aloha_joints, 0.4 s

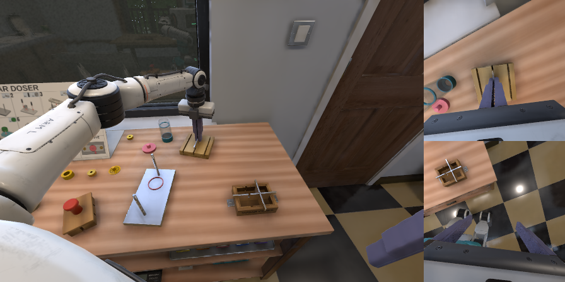R joints -17 135 40 130 -48 74 -123, 304 -215 232, 0 0 -100, 0 -100 0, 128. L joints 88 29 -97 44 95 -83 27, 624 314 43, 0 0 -100, 20 -98 0, 3. Torso joints 324. Base. Head 24 41. Camera 147 35 502, 69 31 -66, 41 -91 0
[1.535, 0.506, -1.693, 0.775, 1.650, -1.450, 0.470, 0.03, -0.303, 2.356, 0.698, 2.275, -0.830, 1.286, -2.148, 1.00, 0.324, 0.000, 0.000, 0.000, 0.426, 0.715]

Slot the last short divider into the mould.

[1.552, 0.511, -1.688, 0.788, 1.649, -1.468, 0.478, 0.00, -0.302, 2.355, 0.698, 2.276, -0.830, 1.286, -2.148, 1.00, 0.324, 0.000, 0.000, 0.000, 0.426, 0.715]
